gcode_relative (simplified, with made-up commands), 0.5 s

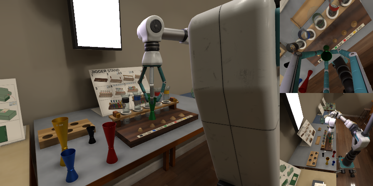R 398 -153 141, 0 1 -100, -98 -18 0, 28, tips 0 -20 198, 18 11 199, -18 10 199. Base. Camera -12 303 308, 71 -67 -21, -69 -72 -3

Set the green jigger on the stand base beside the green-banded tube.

G91 G1 X-8.0 Y-41.7 Z-6.4 A0.0 B0.0 C0.0 S13.5
